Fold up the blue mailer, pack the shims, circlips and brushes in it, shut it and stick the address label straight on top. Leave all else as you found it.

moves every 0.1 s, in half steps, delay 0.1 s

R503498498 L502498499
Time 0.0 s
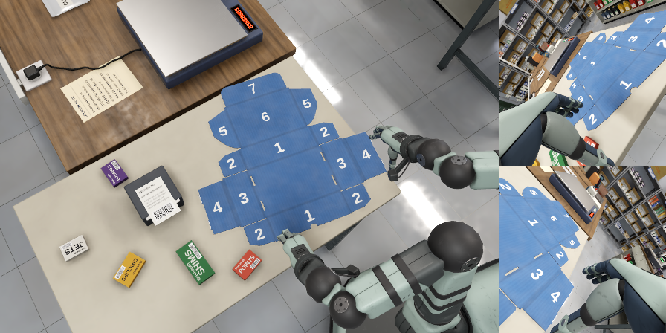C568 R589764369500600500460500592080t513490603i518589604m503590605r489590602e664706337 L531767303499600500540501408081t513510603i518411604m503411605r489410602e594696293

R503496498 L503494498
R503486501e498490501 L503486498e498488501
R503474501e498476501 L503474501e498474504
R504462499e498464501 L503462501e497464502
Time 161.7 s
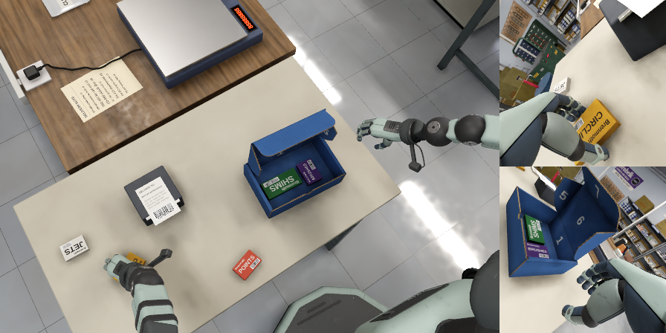C568 R583770380484598508412483544038t512514604i518565605m503565605r490565602e671695342 L423799299500600500589500454052t513491605i517428605m503424605r490421602e468704240

Lt500511499
Lt500502499i500502500m500502500r500502500
L501500498t500496500i500505500m500505500r500506500
L501498498
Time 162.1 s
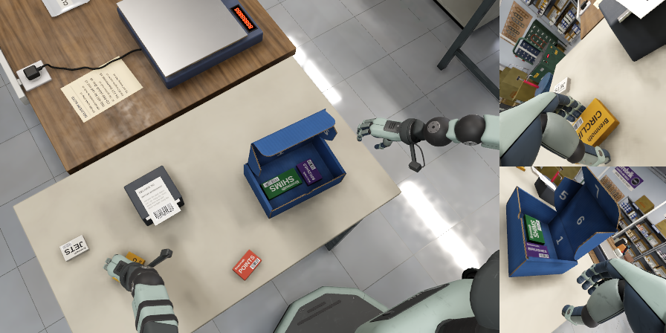C568 R583770380484598508412483544038t512514604i518565605m503565605r490565602e671695342 L423799299500600500589500454062t513499604i517424605m503424605r490423602e468704240

L503496497t500494500i500504500m500505500r499505500
Li500505500m500505500r499505500
Lt500496500m500505500r500505500
Lt500495500i500505500m500505500r500505500
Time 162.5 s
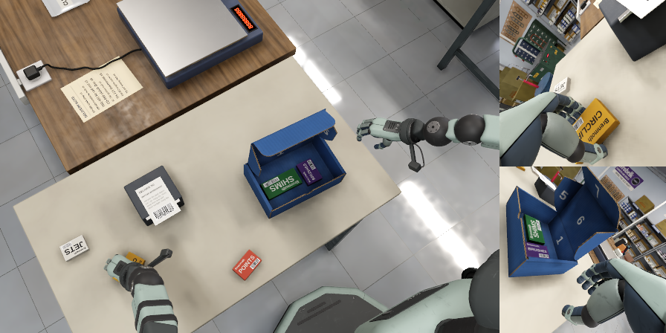C568 R583770380484598508412483544038t512514604i518565605m503565605r490565602e671695342 L423799299500600500589500454050t513493604i517430605m503431605r489430602e468703240

Lt499500500i500505500m499500500r500505500
Li501500500m500501500r500505500
Lt500494500i500501500r500502500
Lt501489499i500504499m500503499
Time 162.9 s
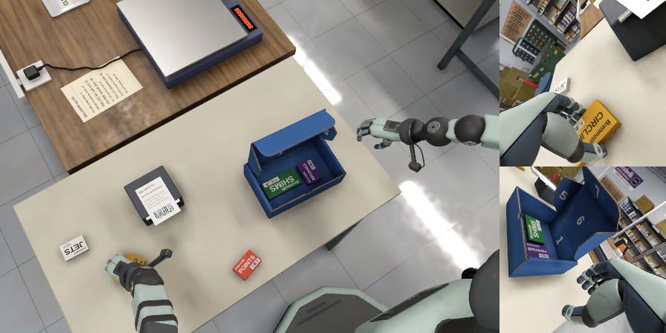C568 R583770380484598508412483544038t512514604i518565605m503565605r490565602e671695342 L423799299500600500589500454049t512494604i518433606m503432605r489434602e468703240

Lt501486499i500506499m500503499r500502500
Lt500488499
Lt500488499i500507500m500504500
hold
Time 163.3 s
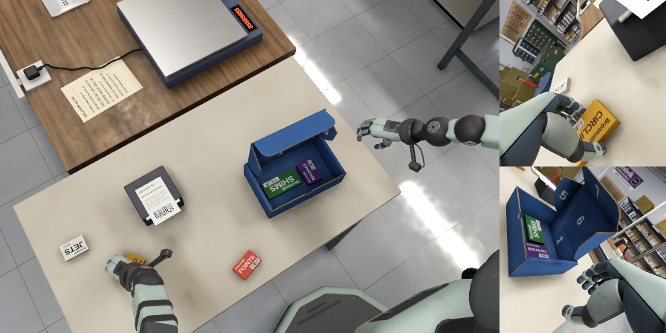C568 R583770380484598508412483544038t512514604i518565605m503565605r490565602e671695342 L423799299500600500589500454046t513491604i518433605m503433605r489434602e468703240

Lt499488499
L501496498i500507499
L503482500
L506466502
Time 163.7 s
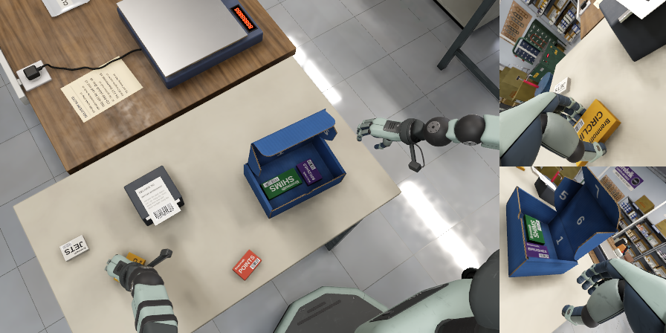C568 R583770380484598508412483544038t512514604i518565605m503565605r490565602e671695342 L423798299500600500589500454045t513491604i518434605m503434605r489434602e469703240

L515464507500504500500
L530472515500508500500
L550476527500512500500
L570474536500516500500
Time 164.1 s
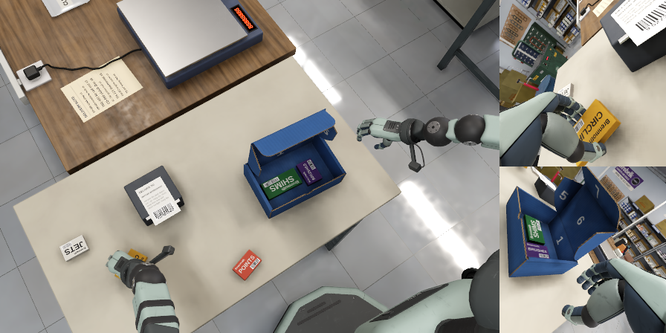C568 R583770380484598508412483544038t512514604i518565605m503565605r490565602e671695342 L427792301500600500587500451045t513491604i518434605m503434605r489434602e470698239

L586472541500520500500
L595470539500520500500e511476518
L598470536500518500500e512476520
L598472533500516500500
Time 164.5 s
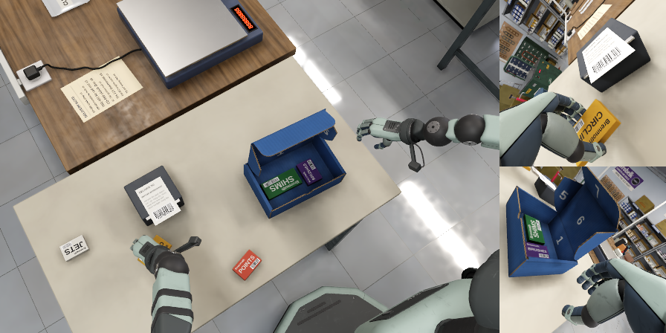C568 R583770380485598508412483544038t512514604i518565605m503565605r490565602e671695342 L446786310500600500579500439045t513491604i518434605m503434605r489434602e472693242

L600474530500514500500
L602476529500514500500
L600476530500514500500
L600476530501514498500
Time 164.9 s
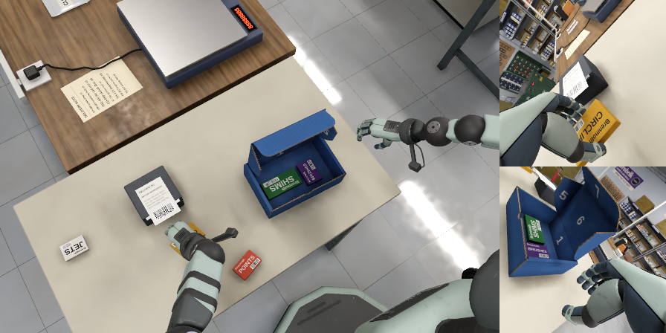C568 R583770380484598508412483544038t512514604i518565605m503565605r490565602e671695342 L467781317499600500572500431045t513491604i518434605m503434605r489434602e477685251

L602478529500512497500
L600480530498512499500e543474563
L601484533500512500500e548480567
L599486535500512500500e554482567
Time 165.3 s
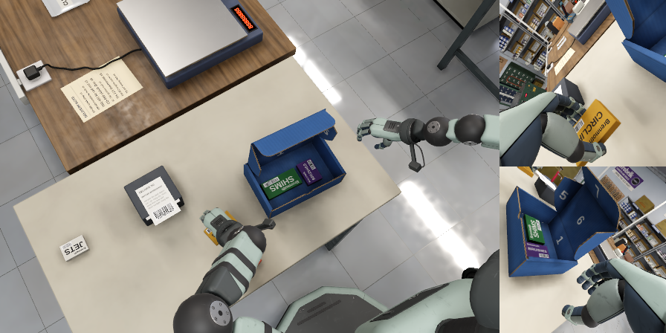C568 R583770380484598508412483544038t512514604i518565605m503565605r490565602e671695342 L489777325500600500565500424045t513491604i518434605m503434605r489434602e487679264

L599488537500512500500e561484568
L597490541500512500500e563490564
L590494548501512498500e559500561
L583498557501512498500
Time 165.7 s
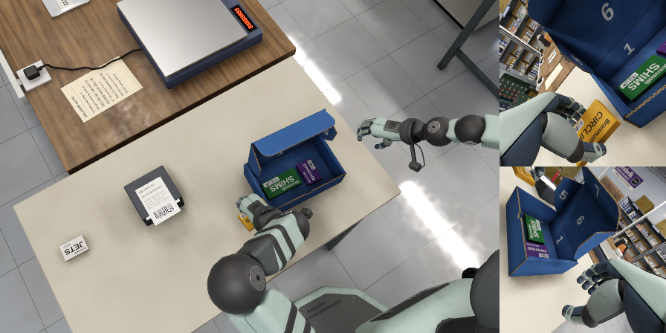C568 R583770380484598508412483544038t512514604i518565605m503565605r490565602e671695342 L511775334500600500558500419045t513491604i518434605m503434605r489434602e500677278

L566502564500512500500
L548506570500510500500
L529506574501510498500
L511508573501508498500
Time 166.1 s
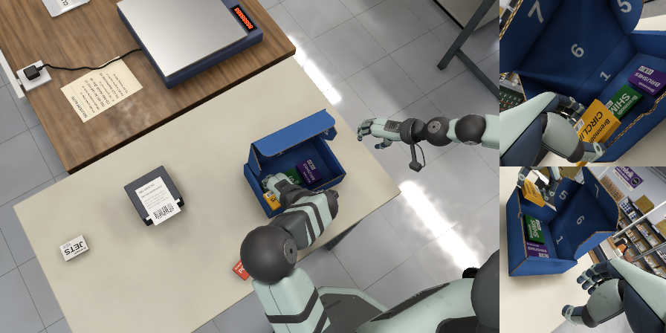C568 R583770380484598508412483544038t512514604i518565605m503565605r490565602e671695342 L524776349500600500551500414045t513491604i518434605m503434605r489434602e510681288

L500516558501506498500
L498524540500504500500
L497538521
L499552507
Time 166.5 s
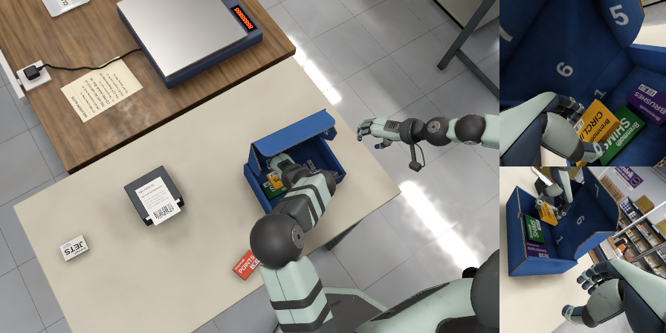C568 R583770380484598508412483544038t512514604i518565605m503565605r490565602e671695342 L525780361500600499547499412045t513491604i518434605m503434605r489434602e513687294

L498558499
L498554496
L498542496
L500526497
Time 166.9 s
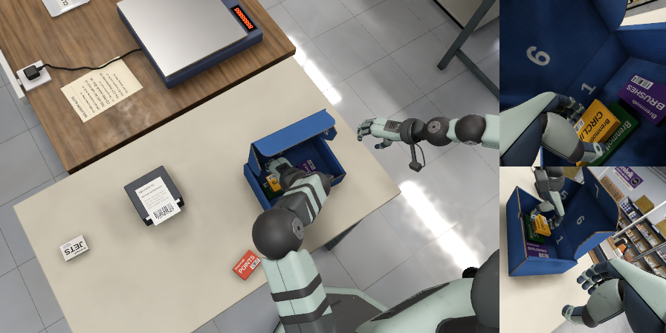C568 R583770380484598508412483544038t512514604i518565605m503565605r490565602e671695342 L525792362500600499547500412045t513491604i518434605m503434605r489434602e513695298

L500512497
hold
hold
hold
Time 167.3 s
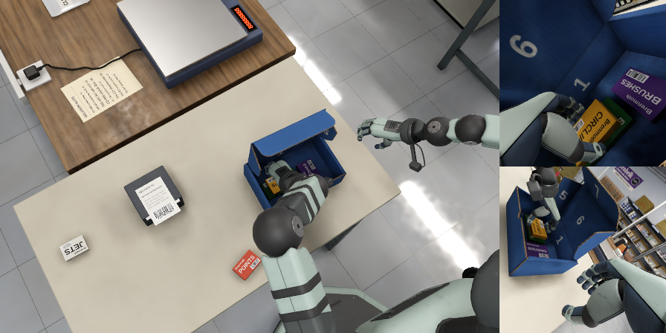C568 R583770380484598508412482544038t512514604i518565605m503565605r490565602e671695342 L525795362500600500547500412045t513491604i518434605m503434605r489434602e513696298

R493478502499500502500t500497500i500502500m500502500r500503500 Lt499491499i500504499
R484452507497500503500t500496500i500504500m500504500r500504500 L500498497t500497500i500501500m500501500r500501500
R472428508493502505500 Lt500501500i500499500m500499500r500499500
R461412509491502508500 L498494496
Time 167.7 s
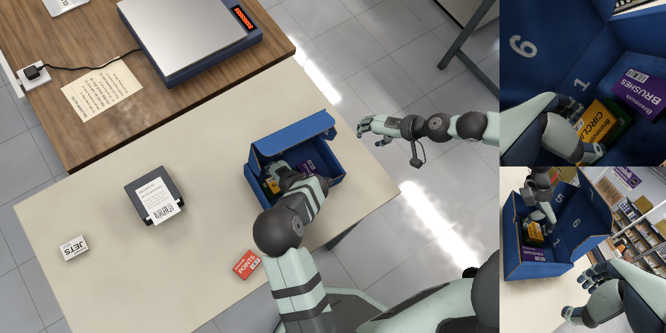C568 R581764382483598506412482544043t512512604i518567605m503567605r490568602e670691341 L525795362500600500547500412047t512492604i518433605m503433605r489434602e513696298

R452408507489502509500 L498480496i500499500m500499500r500499500
R441408502488502511500 L501462496t500501500i500499500m500499500r500498500
R431418494487502512500 L502444494t500503500i500497500m500497500r500497500e493470484
R424428488487502512500 L502434488t500506500i500493500m500492500r500492500
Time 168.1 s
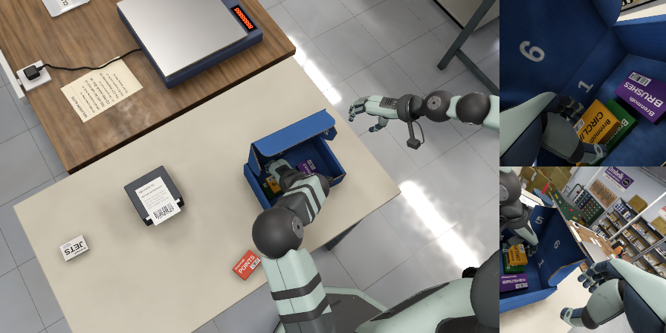C568 R569744383476597498414479547045t512511604i518568605m503569605r490569602e662684340 L525789361500600500547500412050t513494604i518431605m503432605r489432602e513691296

R413442481484502513500 L500440482501502498500t500508500i500490500m500490500r500489500
R407456476484502513500 L498456472501504498500t500509500i500489500m500489500r500488500
R400468472486502514500 L494470455501506496500t500510500i500489500m500489500r501489500
R400478470487502512500e431508520 L491480437502508491500t500509499i500490499m500489500r501492500
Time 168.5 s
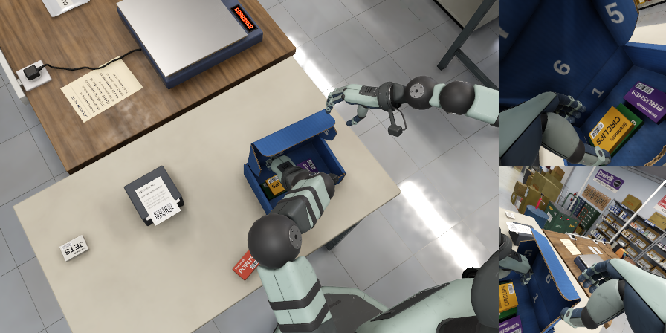C568 R550733379467593487417478551045t512511604i518569605m503569605r490569602e648680343 L525778357501600500546500411072t512504604i518419605m503420606r489419603e509683289

R399488467488502511500 L486482417502510488500r500493500
R399496467488502511500 L483480406502512488500
R401502465491502511500 L473478411502514488500
R407504468492502509500 L466478423503514487500
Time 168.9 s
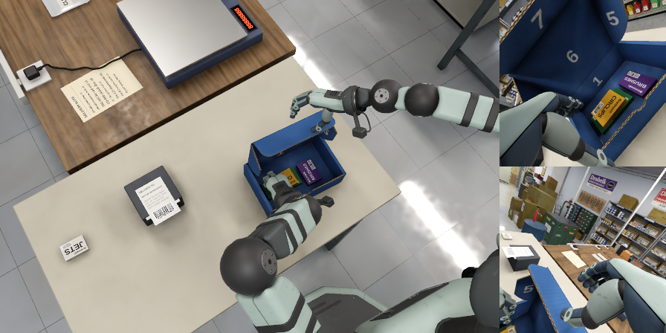C568 R527731372459589478420476554045t512511604i518569605m503569605r490569602e632683346 L522774339509600501538498408081t512511603i518411604m503411606r489411603e494678273

R423506474494502508500 L462482446502512488500
R445506482495502506500 L459484471501512490500
R474502491 L453484494501512490500
L447484513502510488500
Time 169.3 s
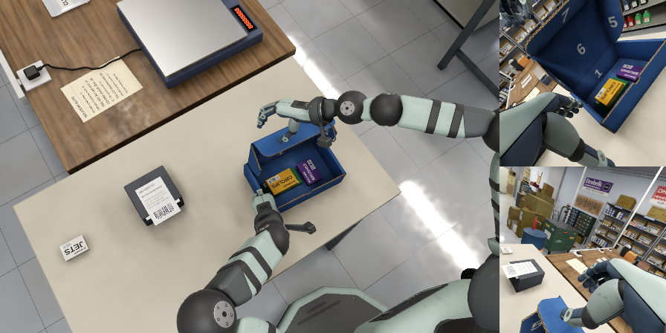C568 R511732367455585475421475557045t512511604i518569605m503569605r490569602e621685346 L513770329518598502529496404081t512511603i518411604m503411606r489410603e481681255

L445490534502510488500
L443496554502510491500
L443502573501512490500
L447510584502512488500
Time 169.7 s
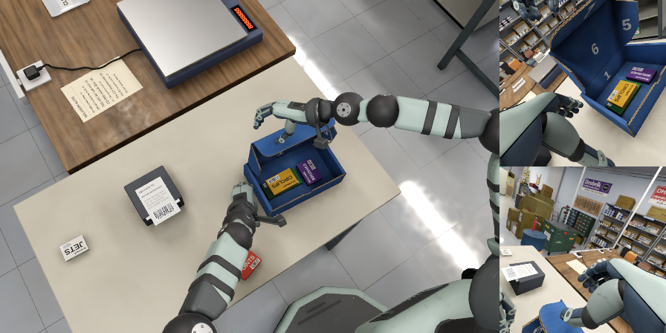C568 R511732366454585475422475557045t512511604i518569605m503569605r490569602e621685346 L500769338526597501521496402081t512511603i518411604m503411606r489410603e478687255

L459518586503514487500
L471526580503514487500
L487534571505514485500
L500540558506516484500
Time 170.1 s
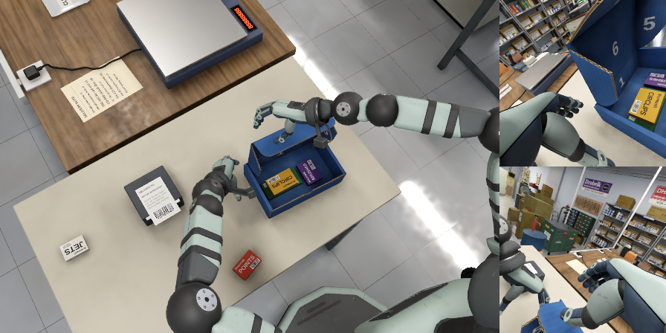C568 R511732367454585475422475557045t512511604i518569605m503569605r490569602e621685346 L492773357536593499509495401081t512511603i518411604m503411606r489410603e479698270

L513544540504516483500
L523548525504516483500
L531546513506516484500
L533542502505516485500
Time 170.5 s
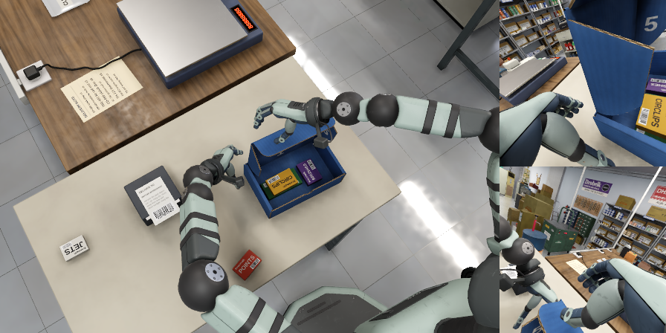C568 R512732367454585475422475557045t512511604i518569605m503569605r490569602e622685346 L496784365548588496495498400081t512511603i518411604m503411606r489410603e481712278

L528528492502510491500
L520512486501504496500
L510502488
hold
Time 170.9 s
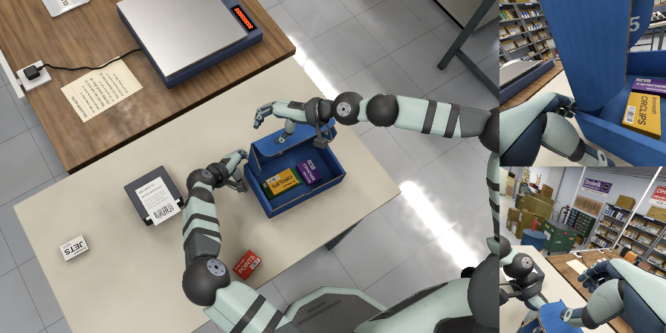C568 R512732367454585475422475557045t512511604i518569605m503569605r490569602e622685346 L501789364553585494488500401081t512511603i518411604m503411606r489410603e481715278

L501498498
hold
hold
hold
R504498495
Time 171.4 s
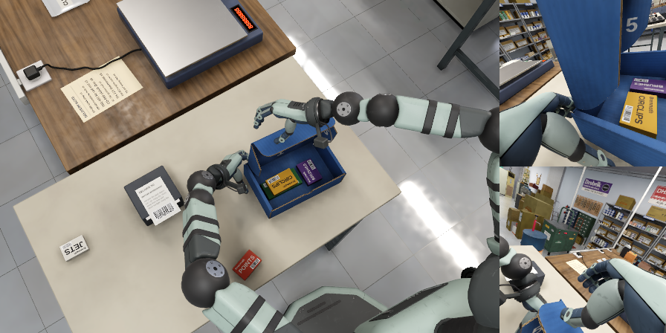C568 R512732367454585475422475557045t512511604i518569605m503569605r490569602e622685346 L501789364553585494489500401081t512511603i518411604m503411606r489410603e481715278

R507496495
R507496495
hold
hold
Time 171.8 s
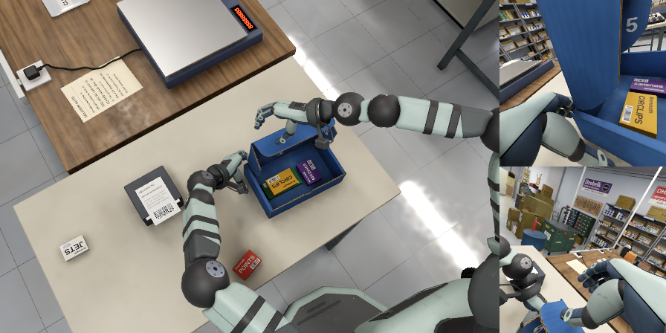C568 R512732366454585475421475557045t512511604i518569605m503569605r490569602e622684346 L501789363553585494489500401081t512511603i518411604m503411606r489410603e481715278

R505516494 L503498497
R509536487 L505498494
R514550480 L506498492
R515554476 L506498492
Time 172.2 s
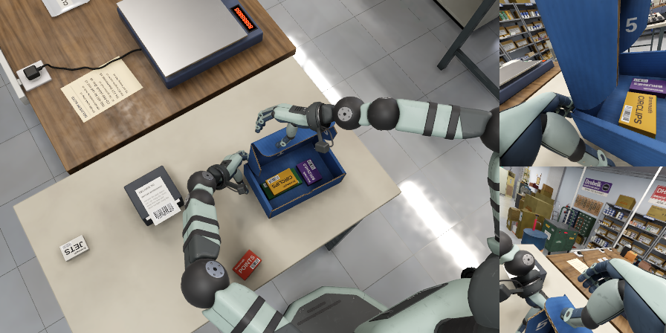C568 R513737364454585475422475557045t512511604i518569605m503569605r490569602e623686347 L501789363553585494489500401081t512511603i518411604m503411606r489410603e481715278

R519556469 L505498494
R522558461t500499500e511526515 L505498494
R522560459e508528515 L505498494
R522560459e505526512 L505498494
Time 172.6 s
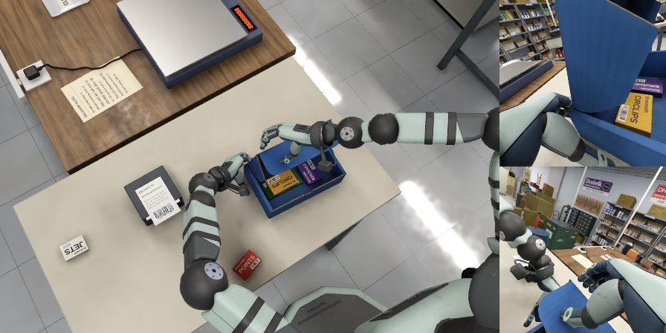C568 R517749357454585475422475557045t514511604i518569605m503569605r490569602e626691350 L502789362553585494489500401081t512511603i518411604m503411606r489410603e480714277

R521562463504500501500e502530513 L505498494
R519562466509500505500t498499500 L506498492
R516558472513500506500t497499500 L506500492
R514550480515500507500t497500500 L506500492
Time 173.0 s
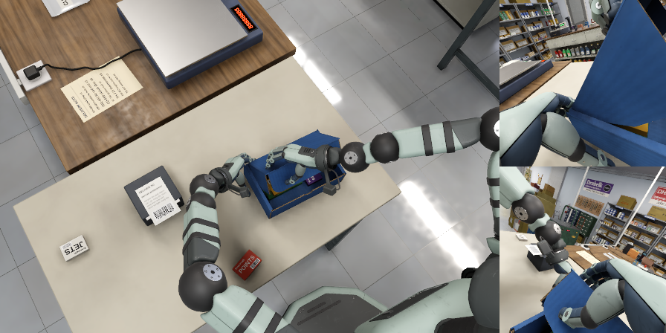C568 R521762350452585478422471556048t514509604i518569605m503569605r490569602e627697352 L503789361553585494489500401081t512511603i517409604m503411606r489410603e480714276

R509530489t496501501 L506498492
Rt496503501 Li501503501
Rt497503500i500499500r500499500
R502502501t499509499i500496500m500498500r500496500
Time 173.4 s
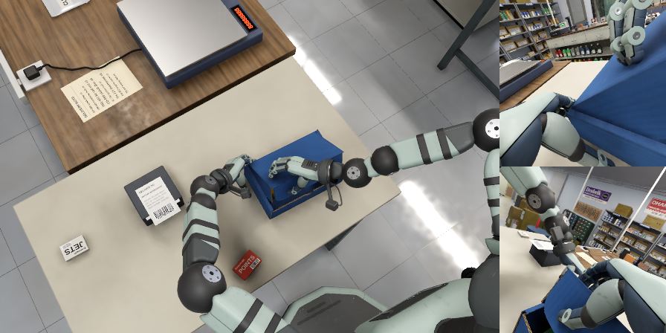C568 R522767348450585483423466554049t514507605i518569605m503569605r490569602e627700353 L503789360553585494489500401081t512511603i517409603m503411606r489410603e480713276

Rr500495500 Li502503501
hold
Rr500499499 Li502504501
R502504501503500500500t499505500r500499500
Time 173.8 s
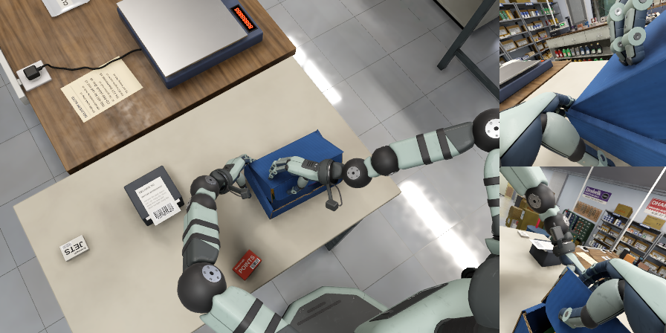C568 R522767348450585483423465554047t514509605i518568605m503568605r490566603e627700353 L503789360553585494489500401081t512511603i517410604m503411606r489410603e480713276

R502518504510500503500t500502500i500499500m500499500 Li502504502
R503534503515498507500t500499500i500501500m500501500r500500501
R505538494r500501500 Li502505502
R510536485498500499500t498500500i500502500m500502500r500502500 L504500498i502506502
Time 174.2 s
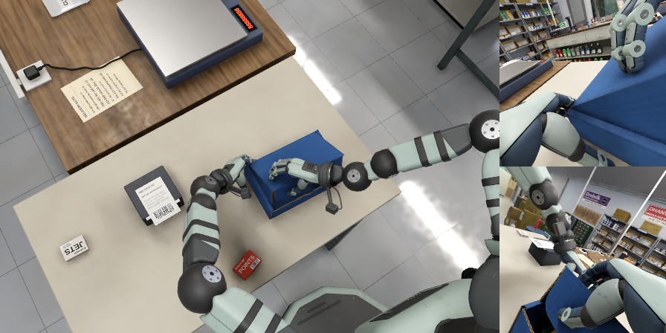C568 R522772348447584488424459551050t516506605i518569605m503569605r490566603e626705354 L503789360553585494489500401081t512511603i518409603m503411606r489410603e480713276

R514528478484500491500 L502500501
R514522475472500484500 L499500507i501505501
R510516482467500483500t497504500i499499500r500500499 L495500512
R505516491467500483500t498509500i499496500m500498500 L494498513i499498499
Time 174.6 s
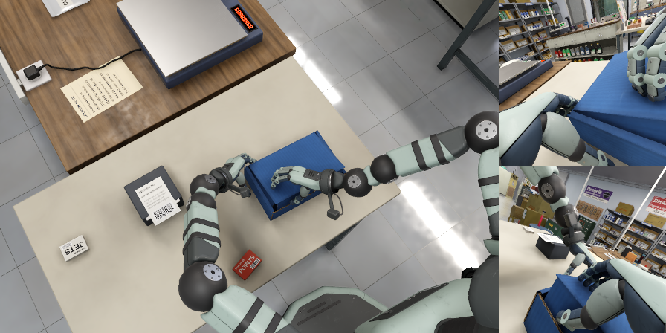C568 R525777343453585477422472556051t514506605i518570605m503571605r490572603e625704354 L503789362553585494489500401081t512511603i519415605m503411606r489410603e480715278

R501520496466498481500t499501500i500501500m500500501e487506500 L494498513i499496499
R501518498470498483500m500501500r500497500e489510501 L495498512i499496499
R500512500481500489500m500501500
Rt500499500r499497501
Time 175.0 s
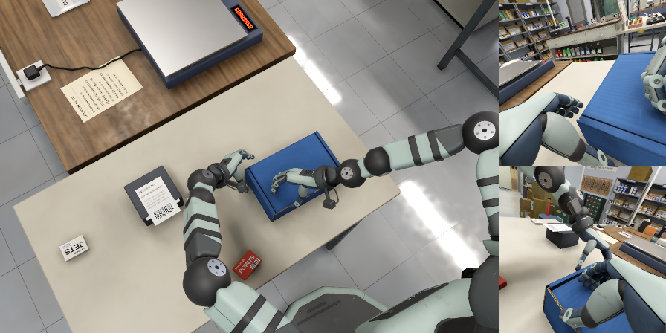C568 R525780343464583458419495559049t513509605i518570605m503571605r491572601e624705354 L501789365553585494489500401081t512511603i518411604m503411606r489410603e482716279

R504508495
hold
Rr498496501
hold
hold
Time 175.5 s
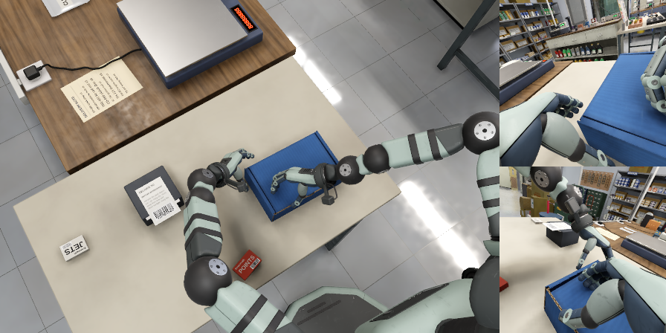C568 R525780343464583457420496559050t513508605i518571605m503571605r491572602e624705354 L501789365553585494489500401081t512511603i518411604m503411606r489410603e482716280

Rr497496502
Rr497495502
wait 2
L500500500
hold
Rr497495500
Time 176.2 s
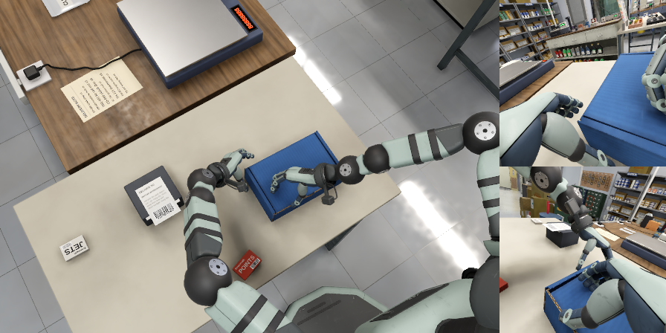C568 R525779343463583457420495559050t513508605i518571605m503571605r490572603e624705354 L501789365553585494489500401081t512511603i518411604m503411606r489410603e482716280

hold
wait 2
R512500508505488494500t500501500i500498500m500499500r499496500 L480492499506498502500t500494501i500505501m500501499r500501500
R518488518512478492500t500505500i500495500m500495500r500494500 L456484496513498506500t500490501i500509501m500504499r500504500
R521474528515474492500t500508500i500491500m500492500r500493500 L435478487521498510500t500488501i500511501m500508500r500508500
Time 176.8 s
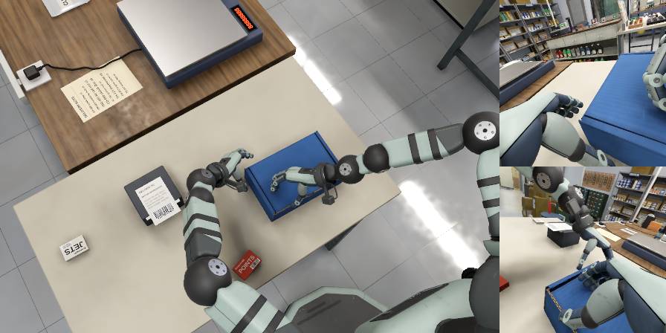C568 R527779344468585458416495554049t513509605i518570605m503570605r489569602e624702354 L498788365552586497489503401081t513507604i518414605m503412605r489411603e480716278

R522466532516472493500t500510500i500490500m500490500r501492500 L422474471525498514500t500489500i500511500m500510500r500510499e468498449
R525470532518470494500t500511500i500489500m500489500r501490500 L421470451530498515500t500489500i500511500m500511500r500510500e459496434
R528474532518470494500t500511500m500490500r500494500 L423468437531498516500t500489500i500511500m500511500r500510500e459492418
R531478534518470494500t500504500m500495500r500494500 L429474423530496515500t500489500i500511500m500510500r500510500
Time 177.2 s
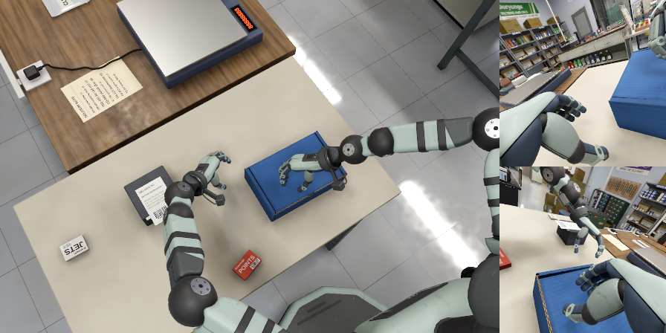C568 R532774351481591463406494534025t513520605i518557605m503558605r490558602e627696352 L481783358543589515489522403054t513493604i518429605m503424605r489423602e472714262

R533482539519470493500t500504500i500497500m500496500r500496500 L435478419530496515500t500489500i500511500m500511500r500511500
R534486537519470493500t500504499i500497500 L438482416530498515500t500494500i500505500m500511500r500511500
R536488538516472493500t501515495i499491497m500495498 L438484416530498515500i500505500m500510500r500510500
R537490540516472493500t500502500i500499500m500499500 L437490417530498515500t500498500m500505500r500505500
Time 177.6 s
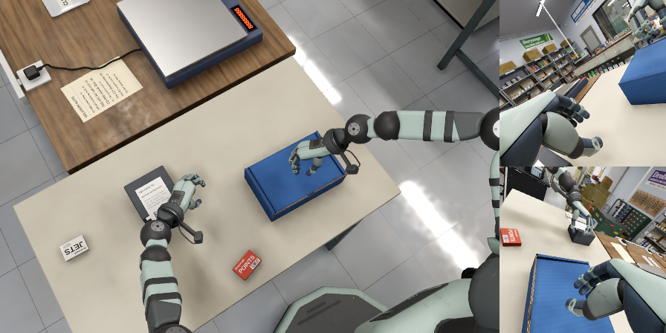C568 R539770360493596474401496511013t513527604i518553605m503552605r490554602e627691350 L465778341532587536488542410031t513482604i518440605m503438605r489437602e467714241

R537492540519470493500t500497501m500501500 L433492419530498515500t500497500m500503500r500503500
R536492538519470493500 L430498425530498515500t500496500i500502500
R536492538518472494500 L428502433530498515500t501486496i499508498m500505499
R534494540518472494500 L439504448524498512500t500499500i499500500m501500500r500501500
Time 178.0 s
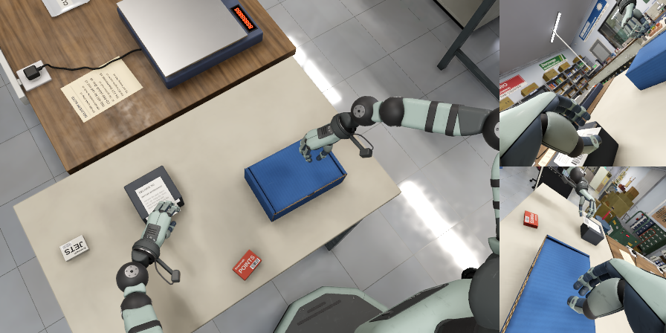C568 R547768369503599487401501489012t513527604i518552605m503552605r490554602e626688349 L449777325522580556484560421023t513479604i518443605m503442605r489441602e466721228

R533494539516470493500 L457504464516498509500i500497501
R530494536516472493500 L479500482509498505500m500498501
R527492531515476495500 L495498493504500501500
R518494518510486495500
